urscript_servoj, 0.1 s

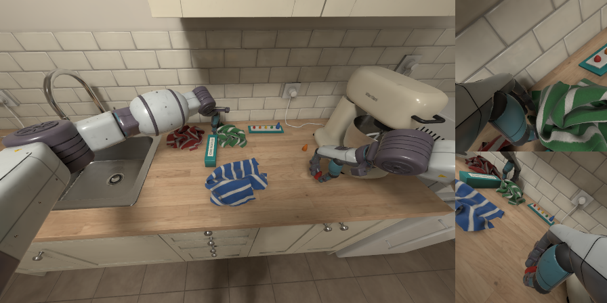R joints 65 95 -58 135 -123 46 -137, 512 -381 980, -1 1 -100, 98 21 -1, 12, tips 21 38 153, 29 70 154, 6 72 154. L joints 100 26 -86 81 50 -62 54, 885 1 944, 1 0 -100, -99 17 -1, 34, tips 21 -31 153, 30 -85 154, 6 -86 154. Torso joints 484. Base. Head -5 45. Camera 195 -7 1450, 70 -6 -71, -9 -100 0
servoj([1.1276, 1.6574, -1.0083, 2.3624, -2.1456, 0.8080, -2.3907]) # right
rq_move(229) # right
set_thumb([0.021, 0.038, 0.153]) # right
set_index([0.029, 0.070, 0.154]) # right
set_middle([0.006, 0.072, 0.154]) # right
servoj([1.7440, 0.4469, -1.4973, 1.4195, 0.8671, -1.0882, 0.9382]) # left
rq_move(182) # left
set_thumb([0.021, -0.031, 0.153]) # left
set_index([0.030, -0.085, 0.154]) # left
set_middle([0.006, -0.086, 0.154]) # left
set_torso([0.484])
set_base([0.000, 0.000, 0.0000])
set_head([-0.0860, 0.7855])

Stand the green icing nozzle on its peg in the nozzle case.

servoj([1.1463, 1.6335, -0.9788, 2.3596, -2.1128, 0.8537, -2.4040]) # right
rq_move(255) # right
set_thumb([0.022, 0.048, 0.150]) # right
set_index([0.029, 0.064, 0.152]) # right
set_middle([0.006, 0.067, 0.152]) # right
servoj([1.7472, 0.4456, -1.5137, 1.4164, 0.8657, -1.0753, 0.9480]) # left
rq_move(181) # left
set_thumb([0.022, -0.030, 0.153]) # left
set_middle([0.006, -0.085, 0.154]) # left
set_base([0.000, 0.000, 0.0002])
